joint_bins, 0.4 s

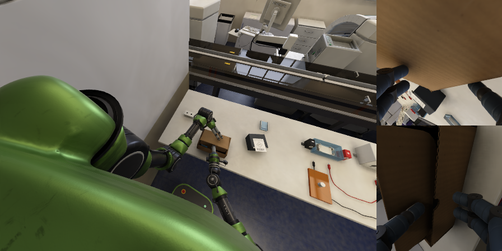R joints -49 -17 94 -106 -27 -70, 434 47 88, 65 28 -71, -65 -28 -71, 38, tips 0 -29 145, 12 26 147, -12 26 147. L joints -5 12 82 9 -72 -120, 569 71 105, -7 -68 -73, 64 53 -56, 80, tips 0 48 146, 12 -49 146, -12 -48 147. Torso joints 840. Base. Camera 91 35 931, 45 27 -85, 52 -86 0

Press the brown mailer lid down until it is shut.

127 128 126 125 127 131 84 128 128 128 128 128 128 128 128 128 127 125 131 126 132 128 160 128 129 128 128 129 128 128 128 128 128 128 128 128
